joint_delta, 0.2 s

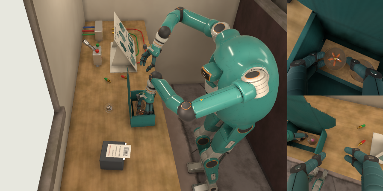R joints 71 75 -53 126 -110 74 -40, 474 -203 195, 46 15 -88, 33 -94 1, 46, tips 0 -32 145, 12 31 147, -12 31 147. L joints 77 27 -69 88 -128 91 6, 517 36 45, 31 13 -94, 37 -93 -1, 50, tips 0 36 145, 12 -33 146, -12 -31 144. Torso joints 477. Base. Camera 642 1108 1129, -9 -74 -66, -99 10 2

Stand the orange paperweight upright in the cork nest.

R503501505475530478424490t500505499i500496499m500496499 L511509510519514516506508t500504500i500495500m500494502 B500500500
